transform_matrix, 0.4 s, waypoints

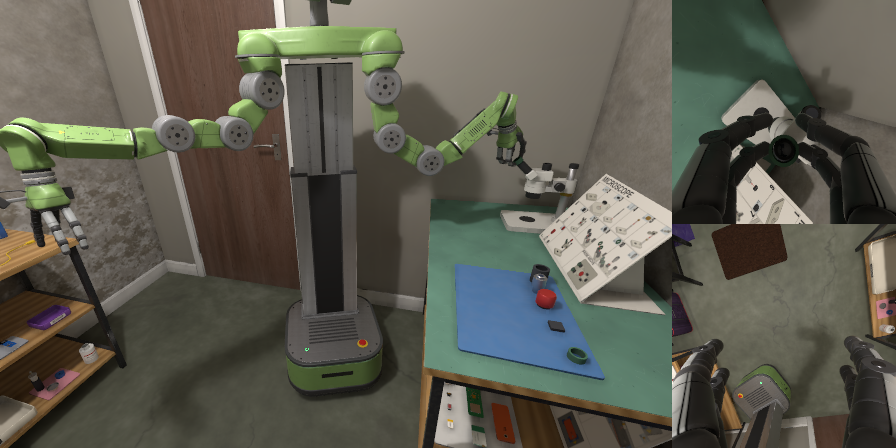R 432 -697 997, 15 2 -99, -58 -81 -10, 126, tips 18 -74 147, 18 74 147, -18 74 147, -18 -74 147. L 42 744 1045, -29 49 -82, -36 74 57, 23, tips 19 19 147, 18 -20 146, -18 -22 147, -18 22 147. Base. Camera 1193 -79 1348, -90 9 -42, 11 99 -3
right matrix: 0.803 -0.578 0.146 0.432 -0.587 -0.809 0.024 -0.697 0.104 -0.105 -0.989 0.997; gripper: 0.126; thumb: 0.018 -0.074 0.147; index: 0.018 0.074 0.147; middle: -0.018 0.074 0.147; ring: -0.018 -0.074 0.147
left matrix: -0.886 -0.364 -0.286 0.042 -0.462 0.738 0.492 0.744 0.032 0.568 -0.822 1.045; gripper: 0.023; thumb: 0.019 0.019 0.147; index: 0.018 -0.020 0.146; middle: -0.018 -0.022 0.147; ring: -0.018 0.022 0.147
base: 0.000 0.000 0.000

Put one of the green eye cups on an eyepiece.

right matrix: 0.803 -0.578 0.146 0.432 -0.587 -0.809 0.024 -0.697 0.105 -0.105 -0.989 0.997
left matrix: -0.887 -0.364 -0.286 0.044 -0.462 0.737 0.493 0.750 0.032 0.570 -0.821 1.040; index: 0.018 -0.021 0.146; middle: -0.018 0.008 0.134; ring: -0.018 -0.009 0.134
